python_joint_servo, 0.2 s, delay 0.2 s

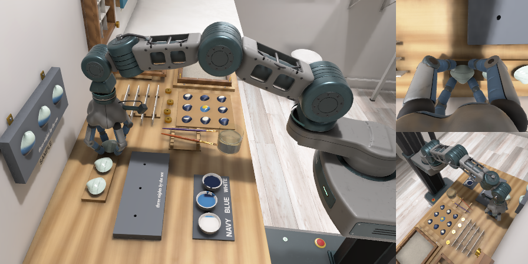R joints 12 -11 65 46 0 69 -49, 755 -43 32, 0 0 -100, 67 74 0, 45, tips 0 -31 158, 32 0 158, 0 33 158, -32 0 158. Torso joints 574. Base. Camera 502 620 670, 1 -77 -64, -99 -7 8
arm.servo_j([0.214, -0.198, 1.137, 0.801, -0.004, 1.207, -0.852])
arm.gripper.move(0.045)
arm.move_thumb(0.000, -0.031, 0.158)
arm.move_index(0.032, 0.000, 0.158)
arm.move_middle(0.000, 0.033, 0.158)
arm.move_ring(-0.032, 0.000, 0.158)
torso.move(0.574)
base.move(0.000, 0.000, 0.000)

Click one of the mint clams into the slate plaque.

arm.servo_j([0.214, -0.198, 1.137, 0.802, -0.004, 1.206, -0.852])
arm.gripper.move(0.028)
arm.move_thumb(0.000, -0.025, 0.156)
arm.move_index(0.020, 0.000, 0.154)
arm.move_middle(0.000, 0.020, 0.154)
arm.move_ring(-0.020, 0.000, 0.154)
